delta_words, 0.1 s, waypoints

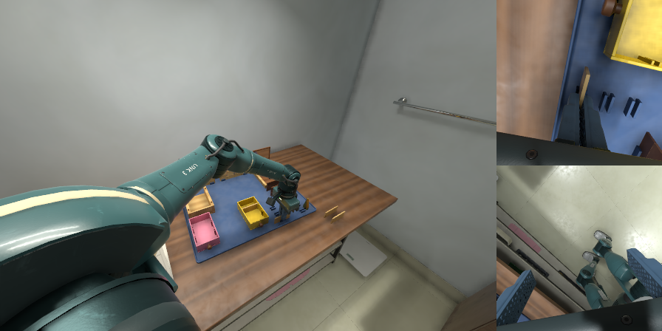R 432 202 -7, 0 100 -1, 0 -1 -100, 110. L 142 587 500, 0 100 0, -44 0 90, 3. Base. Head 40 34. Camera 622, 0 56 83, 100 0 0

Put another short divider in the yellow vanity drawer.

R down 1 ccw 1 L left 2 up 25 tipaway 0 close 3 B501500500 E502503
